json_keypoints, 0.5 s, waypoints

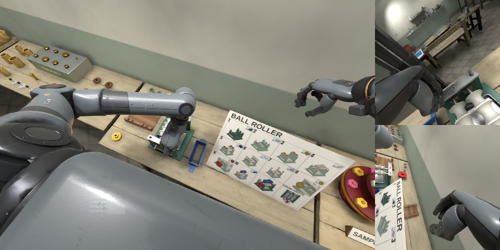R 521 -212 1148, 0 -1 -100, 78 62 0, 21, tips 17 28 123, 25 66 125, 6 65 125, -13 40 67. L 317 187 941, 0 1 -100, 100 -6 0, 12, tips 16 -30 122, 24 -53 122, 6 -65 124, -14 -43 57. Base. Head 22 60. Camera 112 29 1546, 46 18 -87, 37 -93 0
{"right": {"points": [520.8, -210.7, 1267.8, 505.2, -225.2, 1147.9, 537.4, -199.4, 1147.7], "thumb": [17.1, 28.1, 123.2], "index": [25.3, 66.3, 124.8], "middle": [5.6, 65.4, 124.7], "ring": [-13.1, 40.3, 66.7]}, "left": {"points": [316.7, 185.0, 1061.5, 333.2, 185.7, 941.5, 300.8, 187.7, 941.5], "thumb": [15.6, -30.2, 122.4], "index": [24.1, -53.5, 122.2], "middle": [5.6, -64.8, 123.9], "ring": [-13.6, -42.9, 56.6]}, "base": [0.0, 0.0, 0.000], "head": [0.379, 1.051]}

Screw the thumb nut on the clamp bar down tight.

{"right": {"points": [520.7, -213.7, 1267.7, 505.1, -227.9, 1147.7, 537.4, -202.0, 1147.6], "thumb": [17.2, 28.1, 123.2], "index": [25.1, 66.4, 124.8], "middle": [5.6, 65.5, 124.7], "ring": [-13.2, 40.4, 66.3]}, "left": {"points": [316.8, 183.1, 1061.9, 327.4, 184.2, 941.9, 307.6, 187.1, 941.9], "thumb": [18.2, -68.1, 103.9], "index": [23.9, -44.1, 118.2], "middle": [5.6, -42.5, 112.0], "ring": [-13.5, -43.0, 56.7]}}
